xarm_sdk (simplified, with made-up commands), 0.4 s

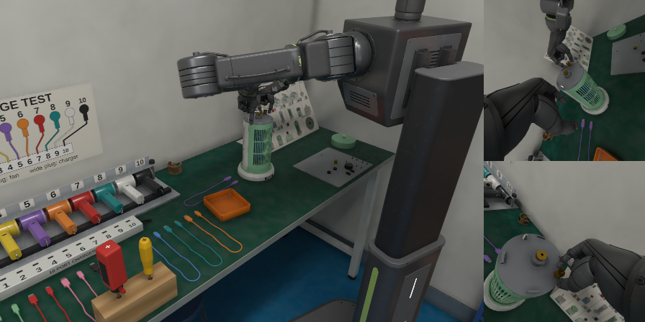R 561 62 1057, 0 2 -100, 89 45 1, 8, tips 5 23 105, 21 51 106, 6 37 64, -8 35 56, -18 34 50. L 430 204 1096, 0 -2 -100, -86 50 -1, 23, tips 13 -15 104, 13 -64 105, 6 -37 62, -8 -33 55, -18 -33 50. Base. Camera -588 836 1582, 76 -45 -48, -50 -87 2
right.set_servo_cartesian([560.9, 62.4, 1057.1, 179.4, -0.8, 117.0])
right.set_gripper_position(84)
right.move_thumb(5.3, 23.5, 104.7)
right.move_index(20.6, 50.7, 106.1)
right.move_middle(5.5, 37.4, 63.6)
right.move_ring(-8.1, 34.6, 56.1)
right.move_little(-17.7, 33.7, 50.4)
left.set_servo_cartesian([430.3, 204.0, 1095.7, -179.6, -0.8, -120.1])
left.set_gripper_position(244)
left.move_thumb(12.5, -14.5, 104.4)
left.move_index(12.6, -64.0, 105.2)
left.move_middle(5.6, -36.6, 62.1)
left.move_ring(-8.4, -33.5, 55.3)
left.move_little(-17.9, -32.6, 49.8)
base.move(0.0, 0.0, 0.0)

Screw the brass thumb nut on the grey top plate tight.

right.set_servo_cartesian([561.0, 62.6, 1056.9, 179.4, -0.8, 117.0])
right.set_gripper_position(0)
right.move_thumb(8.0, 34.4, 103.8)
right.move_index(20.0, 39.2, 104.2)
right.move_ring(-8.1, 34.6, 56.2)
right.move_little(-17.4, 33.7, 49.6)
left.set_servo_cartesian([430.5, 204.0, 1095.7, -179.6, -0.8, -120.1])
left.set_gripper_position(247)
left.move_thumb(12.4, -14.7, 104.4)
left.move_index(12.6, -64.4, 105.0)
left.move_middle(5.6, -36.9, 61.8)
left.move_ring(-8.4, -33.4, 55.3)
left.move_little(-17.4, -32.4, 49.3)
base.move(0.1, 0.0, 0.0)
